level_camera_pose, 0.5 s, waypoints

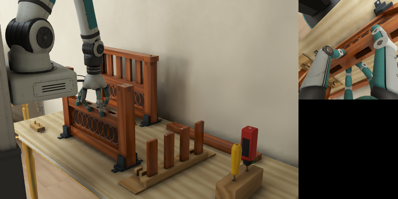R -232 459 1368, -2 100 1, 74 1 67, 34, tips 0 -27 146, 89 -30 145, 14 20 145, -13 20 145, -89 -30 145. Base. Camera 650, 0 30 95, 100 1 0
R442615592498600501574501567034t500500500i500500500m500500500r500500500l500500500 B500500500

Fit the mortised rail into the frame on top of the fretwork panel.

R442615592498600501574501567046t500494500i501501500m505504500r495504500l499501500
